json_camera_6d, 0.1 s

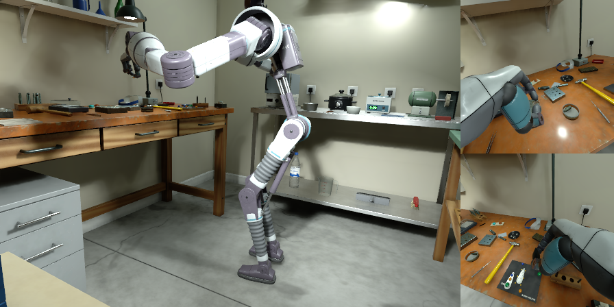R -219 -589 2186, -28 92 -27, -87 -13 47, 3, tips 22 44 153, 23 79 154, 9 56 79. L -517 -409 1677, 0 78 63, 79 39 -48, 5, tips 24 -39 134, 27 -73 135, 9 -56 80. Base. Camera 1069, 4 -98 -21
{"right": {"position": [-0.219, -0.589, 2.186], "rotation": [-0.396, -0.372, -0.840, -0.873, -0.131, 0.470], "gripper": 0.003, "thumb": [0.022, 0.044, 0.153], "index": [0.023, 0.079, 0.154], "middle": [0.009, 0.056, 0.079]}, "left": {"position": [-0.517, -0.409, 1.677], "rotation": [0.619, -0.497, 0.608, 0.786, 0.387, -0.483], "gripper": 0.005, "thumb": [0.024, -0.039, 0.134], "index": [0.027, -0.073, 0.135], "middle": [0.009, -0.056, 0.080]}, "base": [0.000, 0.000, 0.000]}

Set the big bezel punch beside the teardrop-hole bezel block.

{"right": {"position": [-0.219, -0.590, 2.186], "rotation": [-0.396, -0.371, -0.840, -0.873, -0.130, 0.470], "gripper": 0.000, "thumb": [0.026, 0.070, 0.143], "index": [0.027, 0.054, 0.145], "middle": [0.009, 0.055, 0.080]}, "left": {"position": [-0.517, -0.409, 1.677], "rotation": [0.619, -0.498, 0.607, 0.786, 0.388, -0.482], "gripper": 0.001, "thumb": [0.024, -0.043, 0.132], "index": [0.027, -0.070, 0.134], "middle": [0.009, -0.055, 0.081]}, "base": [-0.001, 0.003, -0.032]}
